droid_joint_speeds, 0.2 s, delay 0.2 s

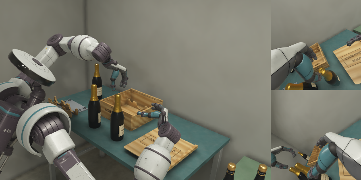R joints 39 53 28 113 122 -62 44, 610 -381 282, -4 100 -6, 100 4 0, 108, tips 21 -6 153, 30 122 155, 6 123 154. L joints 158 14 -84 108 87 -98 96, 599 -162 361, 0 -1 -100, -100 -7 0, 58, tips 21 -19 153, 30 -97 155, 6 -97 155. Torso joints 279. Base. Camera -405 -1176 930, 69 61 -38, 67 -74 4

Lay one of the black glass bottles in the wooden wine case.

[0.00, 0.00, 0.00, 0.01, 0.00, 0.01, 0.00, 0.09, 0.000, 0.000, 0.000, 0.000, 0.000, 0.000, 0.000, 0.000, 0.000, 0.00, 0.00, 0.00, 0.01, 0.00, 0.00, 0.00, 0.51, 0.000, 0.000, 0.000, 0.000, 0.000, 0.000, 0.000, 0.000, 0.000, 0.000, 0.000, 0.000, 0.00]
